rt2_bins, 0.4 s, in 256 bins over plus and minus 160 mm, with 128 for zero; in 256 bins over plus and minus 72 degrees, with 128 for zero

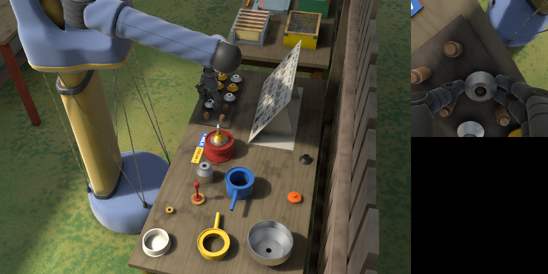R 509 33 35, 0 0 -100, -67 74 0, 51, tips 0 -37 176, 15 37 178, -15 37 178. Base. Camera 698 -1681 1507, -9 70 -71, 100 9 -4

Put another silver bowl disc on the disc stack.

0 134 103 178 126 131 128 195 128 130 127 128 126 128 128 126 127 128 128 128
